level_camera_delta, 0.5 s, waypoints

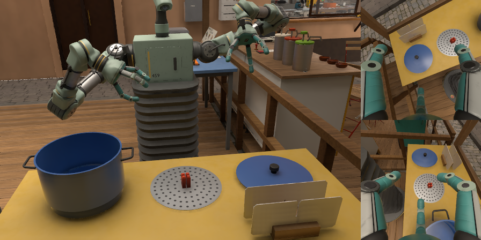R -149 323 1020, 83 56 -1, -24 34 -91, 83, tips 0 -55 147, 40 23 147, -40 23 147. L 258 260 1134, -1 73 -68, -98 -12 -12, 142, tips 0 82 147, 71 -41 147, -71 -41 147. Base. Camera 694, -1 41 91, 100 3 0

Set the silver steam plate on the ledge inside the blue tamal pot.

R543564455497479543474t500515500i489494500m511494500 L500500500500500500500 B500500500
